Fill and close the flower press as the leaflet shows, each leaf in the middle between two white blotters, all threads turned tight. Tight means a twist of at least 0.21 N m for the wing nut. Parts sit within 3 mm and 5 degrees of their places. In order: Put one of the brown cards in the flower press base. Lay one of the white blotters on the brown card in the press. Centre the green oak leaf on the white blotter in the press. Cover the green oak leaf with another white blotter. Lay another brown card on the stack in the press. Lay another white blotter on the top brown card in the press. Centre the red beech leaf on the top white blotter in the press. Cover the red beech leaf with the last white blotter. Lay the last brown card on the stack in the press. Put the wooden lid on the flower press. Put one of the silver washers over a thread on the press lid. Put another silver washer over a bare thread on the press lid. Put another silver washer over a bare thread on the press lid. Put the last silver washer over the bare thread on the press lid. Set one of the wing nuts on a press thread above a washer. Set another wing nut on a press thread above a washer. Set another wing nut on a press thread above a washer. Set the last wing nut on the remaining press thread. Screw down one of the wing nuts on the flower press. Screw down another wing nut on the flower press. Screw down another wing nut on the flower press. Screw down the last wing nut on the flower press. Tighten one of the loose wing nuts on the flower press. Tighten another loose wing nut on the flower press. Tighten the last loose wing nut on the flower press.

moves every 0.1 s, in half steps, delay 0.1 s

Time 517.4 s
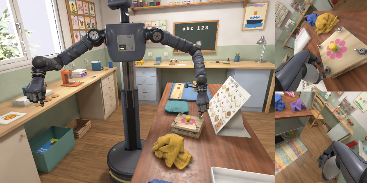C521 R375587451499600500506500400000t521544580i517548625m506543574r490540566l478539560e356554551 L598637502515599494539500592006t515468624i515438625m507456574r490460566l479461560e610547592

L500520500500518500500
L502508500498536498500
L504502500498546496500e499502494
L502502500498552498500e483532506
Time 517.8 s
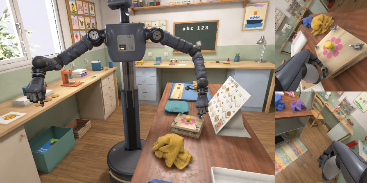C521 R375587451499600500506500400000t521544580i517548625m506543574r490540566l478539560e356554551 L598641501515598491551500586007t515469625i515438625m507456574r490460566l479461560e610548589

L502502500498554500500
L502502500498538500500
Lt498501499i500498500
L502502496502482500500
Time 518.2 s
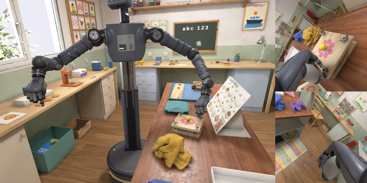C521 R375586451499600500506500400000t521544580i517548625m506543574r490540566l478539560e356553551 L598641502512598485577500564008t517469625i515438625m507456574r490460566l479461560e607554589

L502504496502454500500t497501499
L502500498502444500500t497501500
L498496500500448504500e513476509
L498494498500450504500t500500501e500500520
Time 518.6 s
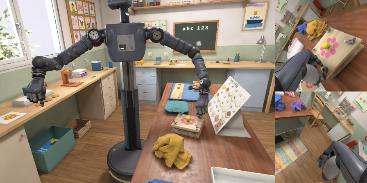C521 R375587451499600500506500400000t521544580i517548625m506543574r490540566l478539560e356553551 L598641502516598490558499581010t514471624i515436625m507456574r490460566l479461560e609550590

L498494498501450506500
L500490496501440508500e466554541
L502488496503422510500t501500500e437590552
L508486499501404512500t501497499e413608546
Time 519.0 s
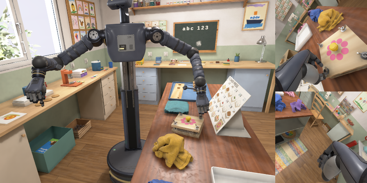C521 R375586450499600500506500400000t521544580i517548625m506543574r490540566l478539560e356554551 L597639501513599496523500597010t514471625i515436625m507456574r490460566l479461560e606555596

L510486499497394514500t501492498i500505499m500500499r500500499l500500499
L508492501494392516500t501498500i499500500m499500500l501500500
L506498501490392517500t501495499i501504499m500500499r500500499l500500499
L504504502488392515500t500503501i500499501m500500501r500500501l500500501
